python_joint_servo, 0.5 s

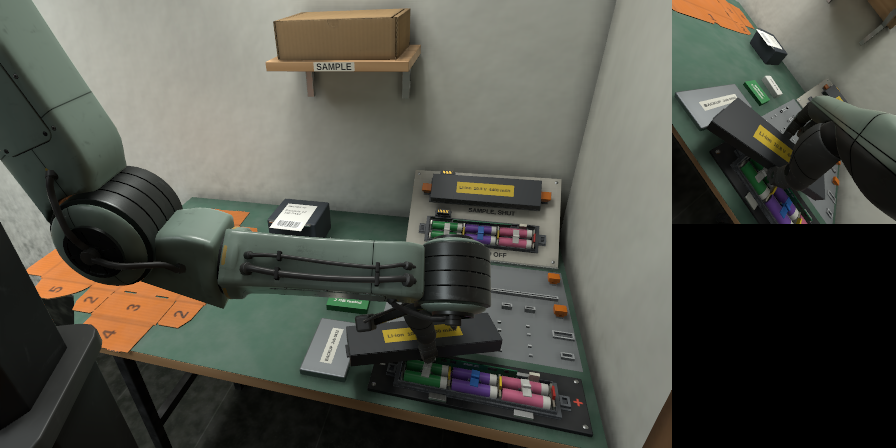R joints 101 11 75 42 -88 -104, 133 -460 81, 8 -13 -99, 100 -2 8, 35, tips 19 18 149, 20 92 150, 8 54 76, -14 51 67. Torso joints 836. Base. Camera -344 -315 578, 86 -4 -51, -9 -99 -6
arm.servo_j([1.765, 0.197, 1.313, 0.737, -1.537, -1.817])
arm.gripper.move(0.035)
arm.move_thumb(0.019, 0.018, 0.149)
arm.move_index(0.020, 0.092, 0.150)
arm.move_middle(0.008, 0.054, 0.076)
arm.move_ring(-0.014, 0.051, 0.067)
torso.move(0.836)
base.move(0.000, 0.000, 0.000)

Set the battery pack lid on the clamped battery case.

arm.servo_j([1.822, 0.265, 1.186, 0.726, -1.271, -1.630])
arm.gripper.move(0.020)
arm.move_thumb(0.020, 0.029, 0.148)
arm.move_index(0.021, 0.082, 0.149)
arm.move_middle(0.008, 0.053, 0.077)
arm.move_ring(-0.014, 0.051, 0.068)
